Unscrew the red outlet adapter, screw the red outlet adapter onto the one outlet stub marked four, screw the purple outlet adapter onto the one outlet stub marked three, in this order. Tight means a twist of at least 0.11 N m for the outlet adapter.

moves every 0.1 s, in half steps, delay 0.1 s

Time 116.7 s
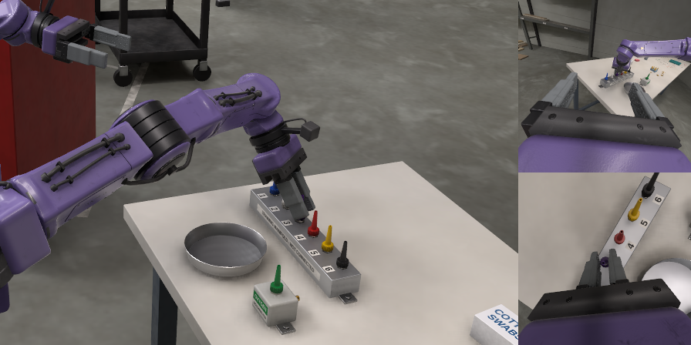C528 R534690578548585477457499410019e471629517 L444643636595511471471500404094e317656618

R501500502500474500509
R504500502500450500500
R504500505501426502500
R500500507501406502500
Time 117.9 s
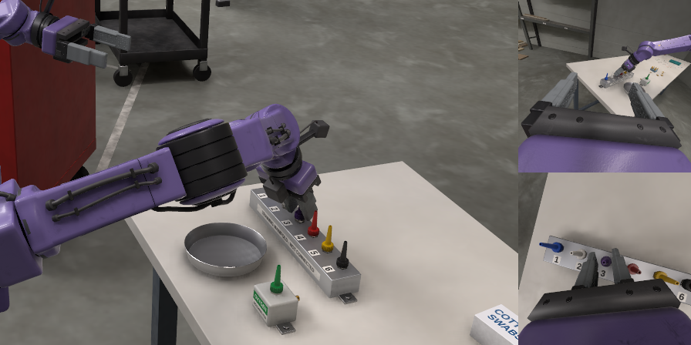C528 R533690581528585544586499448028e493621480 L444643636595510471471500404094e317655618

R496502501501394502500
R496502501501394502500
R494502499501394502500
R490502500501402502500
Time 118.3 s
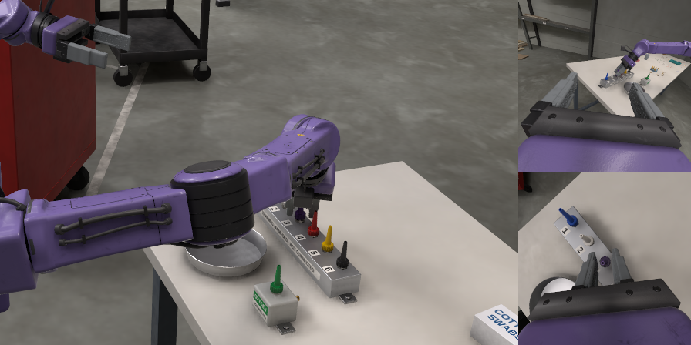C528 R532690581496586551600500507028e495632480 L445643635595511471471500404094e317655618

R492500499503416500500
R493500500503438500500
R496498501503460500500
R497500500500488500472
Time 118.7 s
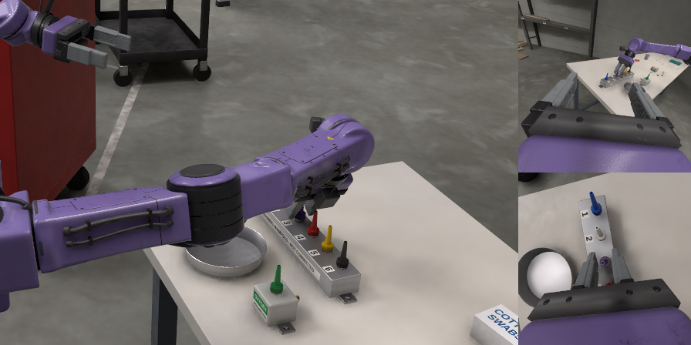C528 R531690581475585547588500547028e492637490 L444643636595511471471500404094e317655618

R502500499500514500500
R504500499499542498500
R507500500500568500500
R507500500500584500500
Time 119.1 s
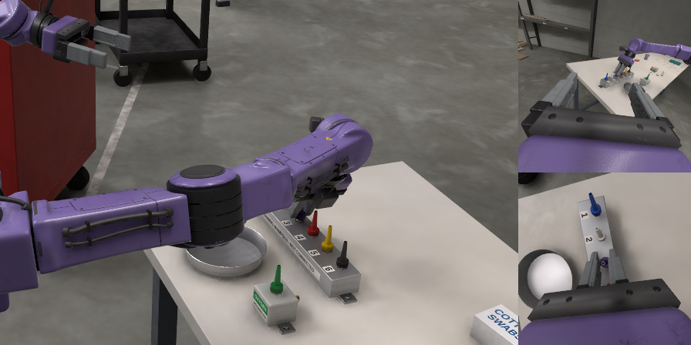C528 R532690581484585550595500530019e494635484 L444643635595510471471500404094e317655618

R509500499500592500500
R509500499500594500500
R508500497500596500500e488432494
R508500497500596500500
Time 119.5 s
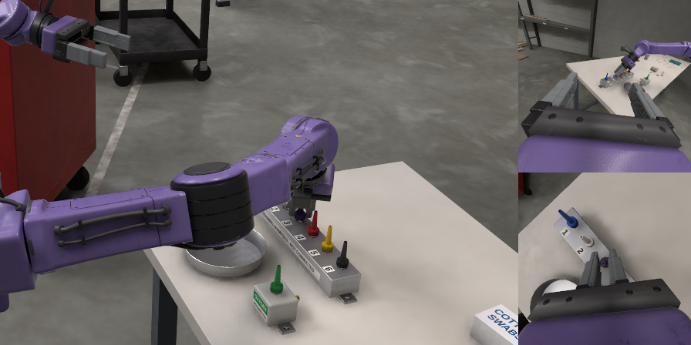C528 R533690581513585551597500476019e495627477 L444643636595510471471500404094e317656618

R506500495500594500500
R506500495500594500500
R505500494500594500500
R505500494502594499500
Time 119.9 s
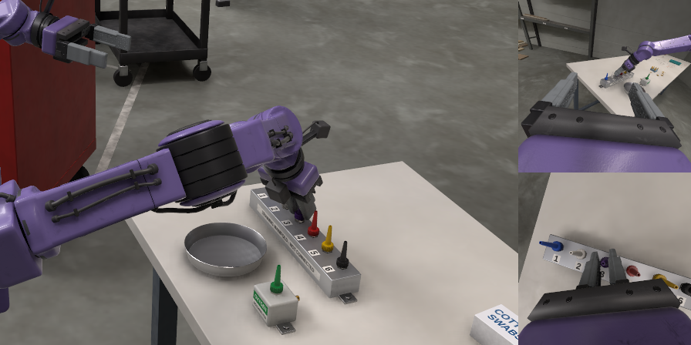C528 R534690581538585536570499428019e490617485 L444643636595510471471500404094e317656618

R504500492502596499500
R503500493502596499500
R501500492500596500500
R501500492500594500500
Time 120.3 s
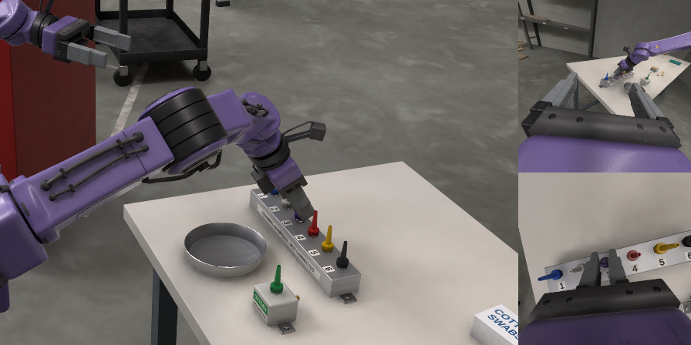C528 R535690579552585510521499402019e482615498 L444643636595511471471500404094e317656618

R501500492502594499500
R500500493502588499500
R498500494502574499500
R498500497502552499500
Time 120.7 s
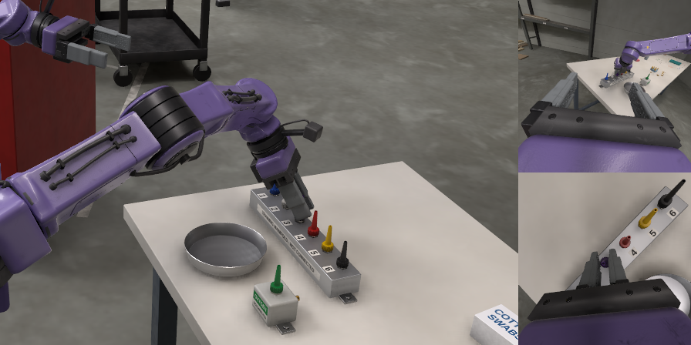C528 R535690578550585483469499405019e474624513 L444643636595511471471500404094e317656618

hold
hold
R500500500502502499500
hold
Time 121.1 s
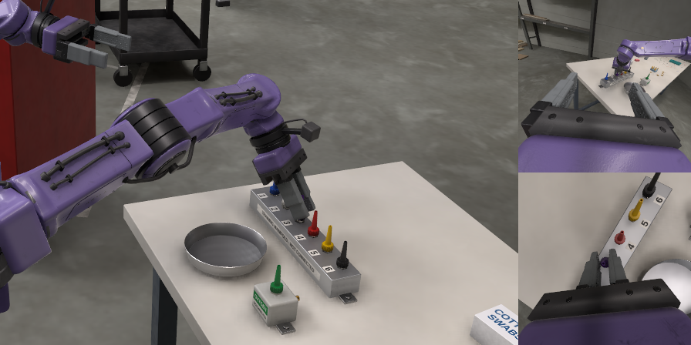C528 R534690578548585477458499409019e472629516 L445643636595511471471500404094e317656618

hold
R500500500500484500510
R501500502500464500509
R502500503500436500500
R502500506500414500500
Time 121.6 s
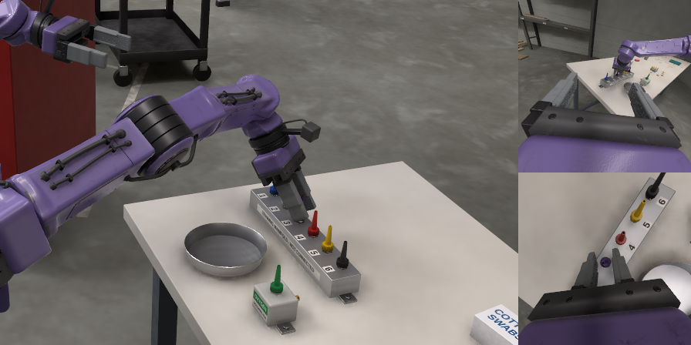C528 R535690578550585483469499405028e475623511 L444643636595510471471500404094e317656618

R499498508501400502500e550436408
R497498510501396502500
R496498508501396502500
R496500508501394502500
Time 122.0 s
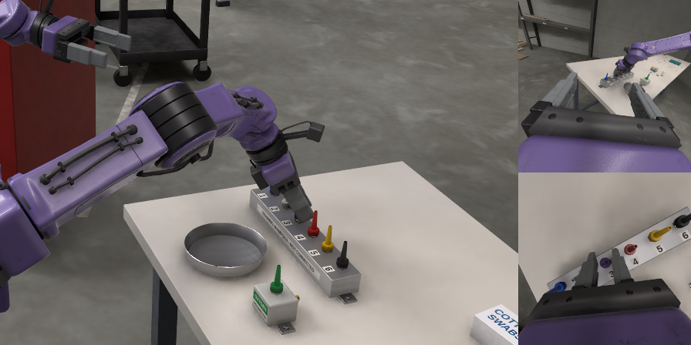C528 R535690580552585512525499403028e483614496 L444643636595510471471500404094e317656618

R496500508501394502500
R496500505501394502500
R495500504501396502500
R495502504500394500500
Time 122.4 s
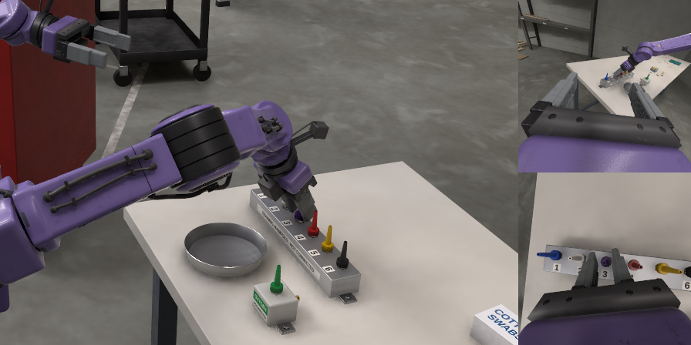C528 R533690581534585540577499436028e491619481 L444643636595510471471500404094e317656618

R495502504500394500500
R496502501501394502500
R494502499502394503500
R493502497502398503500
